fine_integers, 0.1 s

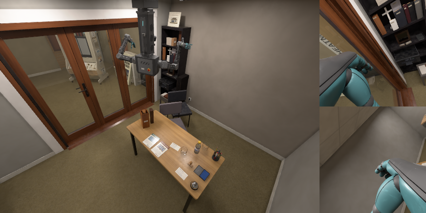R 363 -541 1025, 9 -100 -3, -100 -9 0, 96, tips 15 -22 118, 21 116 118, 4 117 120, -12 117 116. L 375 515 884, 0 0 -100, -100 0 0, 96, tips 15 12 123, 21 -106 124, 4 -106 125, -13 -107 122. Base. Camera -1667 -971 1465, 72 33 -62, 42 -91 1
36255,-54131,102515,12916,-11903,12618,9600,1526,-2183,11764,2109,11560,11788,410,11664,11964,-1247,11717,11571,37486,51503,88409,-22200,22213,-35,9600,1502,1197,12309,2111,-10565,12424,399,-10619,12530,-1256,-10692,12154,0,0,0

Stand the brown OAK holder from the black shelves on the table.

36233,-54180,102564,12917,-11895,12630,9600,1530,-2202,11754,2105,11502,11801,410,11664,12015,-1251,11716,11574,37493,51448,88375,-22204,22220,3,9600,1501,1196,12309,2112,-10564,12424,399,-10617,12530,-1257,-10692,12154,3915,-1623,1199
